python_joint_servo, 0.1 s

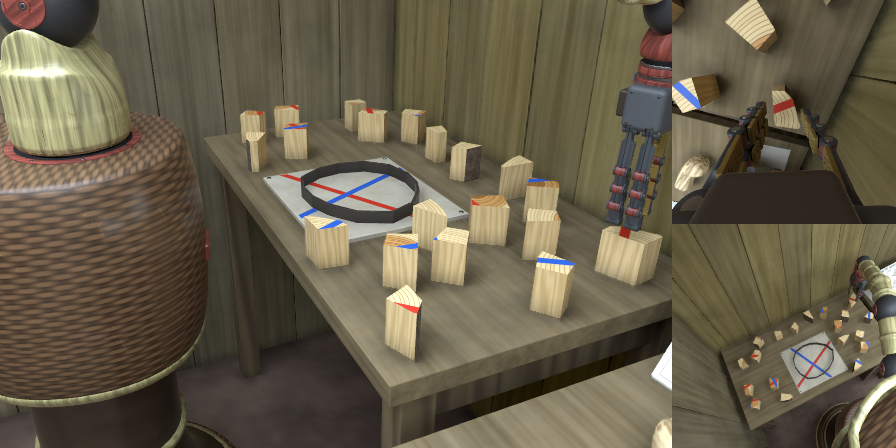R joints 13 58 11 49 0 61 -135, 814 -177 115, 0 0 -100, 85 53 0, 49. Torso joints 194. Base. Camera 258 -904 497, 15 88 -44, 98 -17 -1
arm.servo_j([0.223, 1.017, 0.198, 0.855, -0.003, 1.066, -2.349])
arm.gripper.move(0.049)
torso.move(0.194)
base.move(0.000, 0.000, 0.000)

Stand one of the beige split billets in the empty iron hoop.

arm.servo_j([0.222, 1.011, 0.200, 0.861, -0.003, 1.064, -2.349])
